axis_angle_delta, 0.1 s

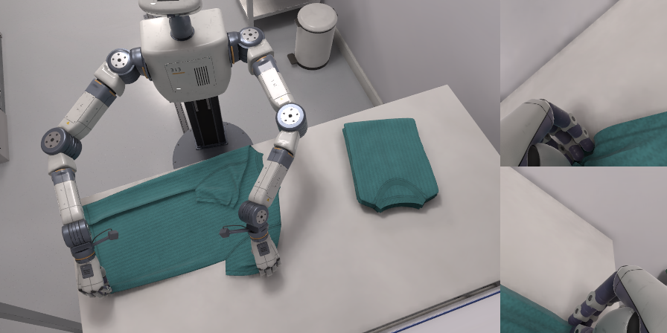R 755 -388 42, 18 4 -98, 98 3 18, 0, tips 15 41 124, 23 52 126, 8 52 126, -13 47 122, -28 49 109. L 769 119 16, 2 1 -100, -99 -14 -2, 20, tips 14 -28 124, 21 -65 125, 4 -62 125, -12 -59 122, -28 -65 109. Base. Camera 1083 70 1333, -46 5 -89, 19 98 -4

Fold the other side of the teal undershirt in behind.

right position: 0.1 0.0 -0.1; thumb: 0.5 3.8 -2.2; index: -0.5 -2.5 -1.2; middle: -0.3 -1.3 -0.7; ring: 0.0 0.1 0.0; little: 0.0 0.0 0.0
left position: -0.3 0.1 -0.5; rotation: 0.32 0.94 0.15 0.3; gripper: 1.3; thumb: 0.1 -0.4 0.0; index: 0.0 0.4 0.0; middle: 0.0 0.5 0.0; ring: 0.0 0.6 -0.1; little: 0.0 0.6 0.0
base: 0.0 0.0 0.0
